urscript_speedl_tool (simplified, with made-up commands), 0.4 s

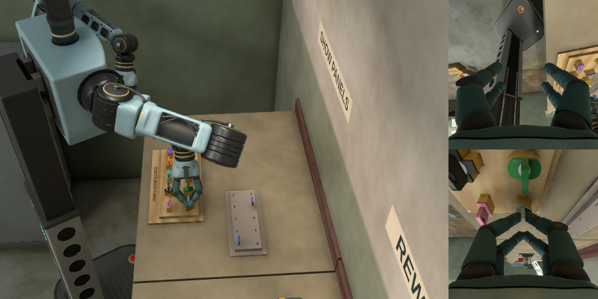R -115 1187 1039, 5 89 -45, 99 0 10, 0, tips 18 -8 130, 19 8 131, -19 5 130, -19 -5 130. L -354 1121 1405, -9 90 -42, 98 0 -21, 64, tips 18 40 131, 19 -40 131, -19 -40 131, -19 40 131. Base. Camera 1255, 0 68 73, 100 1 0

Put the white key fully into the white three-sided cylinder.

right: speedl(in_tool([-0.031, 0.010, -0.036, 0.00, 0.00, 0.00]), a=5)
right: rq_move(206)
right: set_thumb([0.000, -0.042, 0.008])
right: set_index([0.000, 0.049, 0.011])
right: set_middle([0.000, 0.050, 0.011])
right: set_ring([0.000, -0.047, 0.010])
left: speedl(in_tool([0.000, 0.001, 0.000, 0.00, 0.00, 0.00]), a=5)
left: rq_move(107)
left: set_thumb([0.000, 0.000, 0.000])
left: set_index([0.000, 0.000, 0.000])
left: set_middle([0.000, 0.000, 0.000])
left: set_ring([0.000, 0.000, 0.000])
set_base([0.000, 0.000, 0.000])
